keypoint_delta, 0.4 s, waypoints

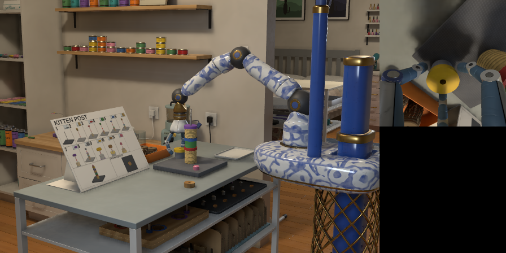R -44 565 2353, 0 100 0, -25 0 -97, 64, tips 0 -41 146, 34 20 146, -35 20 146. Base. Camera 620, 0 19 98, 100 0 0

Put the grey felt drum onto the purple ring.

R500509500501501504499501496t500499500i501501500m499501500 B500500500
